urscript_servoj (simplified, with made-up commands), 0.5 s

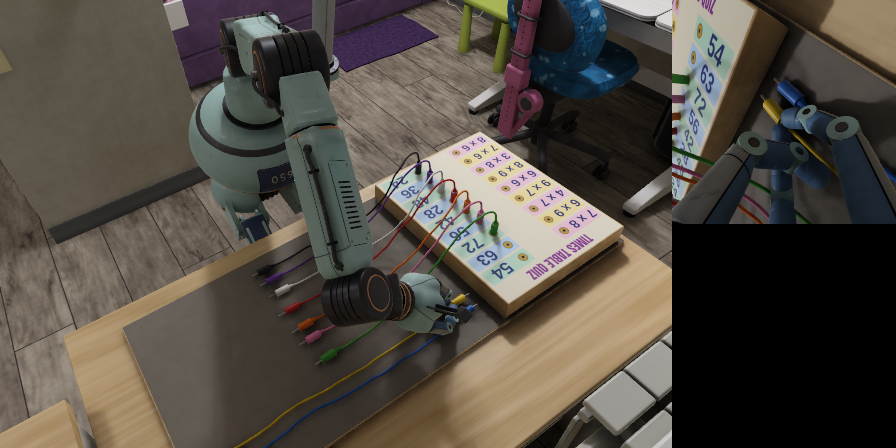R joints 15 53 64 50 75 51, 592 16 27, 0 73 -68, 0 -68 -73, 14, tips 0 28 102, 8 1 144, -8 2 145. Torso joints 120. Base. Camera 948 -387 780, -61 34 -72, 54 84 -7
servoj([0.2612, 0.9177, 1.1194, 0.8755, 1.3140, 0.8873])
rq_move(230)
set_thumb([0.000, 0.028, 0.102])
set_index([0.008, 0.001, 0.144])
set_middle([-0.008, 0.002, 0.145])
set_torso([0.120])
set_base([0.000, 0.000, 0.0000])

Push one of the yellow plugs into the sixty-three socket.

servoj([0.1100, 0.6442, 1.2709, 0.5252, 1.1061, 1.1733])
rq_move(255)
set_index([-0.004, 0.001, 0.138])
set_middle([0.004, 0.001, 0.139])
set_base([0.000, 0.000, -0.0001])
